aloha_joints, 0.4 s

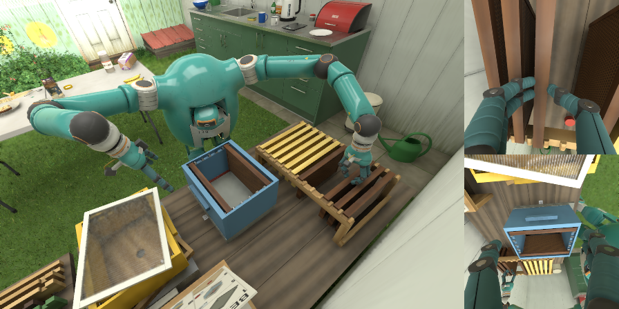R joints 108 88 -68 102 -54 89 29, 452 -248 1060, -9 36 -93, -97 -22 1, 126, tips 0 -75 146, 12 74 146, -12 74 146. L joints 105 73 -98 69 -75 67 -150, 612 410 864, 11 1 -99, -97 -23 -11, 17, tips 0 16 145, 12 -18 146, -12 -18 146. Torso joints 426. Base. Camera 933 -159 1528, -68 21 -70, 37 93 -8
[1.833, 1.267, -1.707, 1.207, -1.308, 1.174, -2.618, 0.13, 0.000, 0.016, 0.145, 0.012, -0.018, 0.146, -0.012, -0.018, 0.146, 1.885, 1.539, -1.187, 1.778, -0.941, 1.560, 0.515, 1.00, 0.000, -0.075, 0.146, 0.012, 0.074, 0.146, -0.012, 0.074, 0.146, 0.426, 0.000, 0.000, 0.000]

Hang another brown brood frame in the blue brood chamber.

[1.858, 1.277, -1.714, 1.215, -1.301, 1.190, -2.616, 0.01, 0.000, -0.014, 0.127, 0.012, 0.007, 0.135, -0.012, 0.007, 0.135, 1.887, 1.541, -1.186, 1.779, -0.940, 1.561, 0.515, 1.00, 0.000, -0.075, 0.146, 0.012, 0.074, 0.147, -0.012, 0.074, 0.146, 0.426, 0.000, 0.000, 0.000]
